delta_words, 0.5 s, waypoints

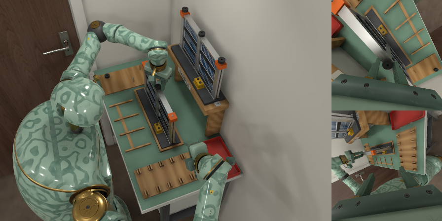R 89 934 541, -25 71 66, 26 70 -66, 69. L -25 1044 951, 0 100 1, -87 0 50, 35. Base. Camera 1259, 1 79 61, 100 -1 0

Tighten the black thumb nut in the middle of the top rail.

R right 0 L left 1 down 1 ccw 62 B500500500
